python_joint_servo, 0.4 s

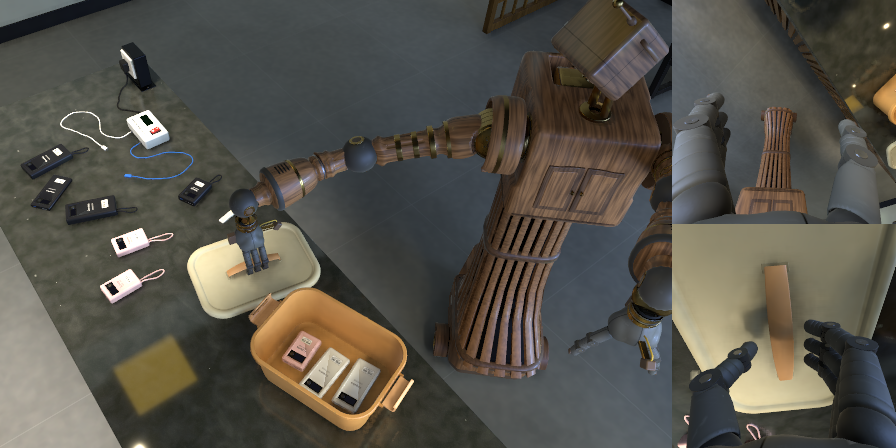R joints 10 76 37 76 -85 -85, 315 -862 45, 4 3 -100, 83 55 5, 54, tips 0 -41 145, 23 31 147, 0 31 147, -23 31 147. L joints 109 -21 1 7 -109 112, 687 -14 389, 0 0 -100, 0 -100 0, 126, tips 0 76 145, 23 -74 147, 0 -74 147, -23 -74 147. Torso joints 757. Camera 1371 -515 1502, -64 -7 -76, -13 99 3
right.servo_j([0.175, 1.320, 0.639, 1.332, -1.475, -1.482])
right.gripper.move(0.054)
right.move_thumb(0.000, -0.041, 0.145)
right.move_index(0.023, 0.031, 0.147)
right.move_middle(0.000, 0.031, 0.147)
right.move_ring(-0.023, 0.031, 0.147)
left.servo_j([1.902, -0.365, 0.024, 0.123, -1.905, 1.957])
left.gripper.move(0.126)
left.move_thumb(0.000, 0.076, 0.145)
left.move_index(0.023, -0.074, 0.147)
left.move_middle(0.000, -0.074, 0.147)
left.move_ring(-0.023, -0.074, 0.147)
torso.move(0.757)

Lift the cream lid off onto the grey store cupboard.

right.servo_j([0.168, 1.427, 0.741, 1.405, -1.572, -1.400])
right.gripper.move(0.060)
right.move_thumb(0.000, -0.040, 0.145)
right.move_index(0.023, 0.038, 0.147)
right.move_middle(0.000, 0.038, 0.147)
right.move_ring(-0.023, 0.038, 0.147)
left.servo_j([1.901, -0.365, 0.025, 0.123, -1.906, 1.957])
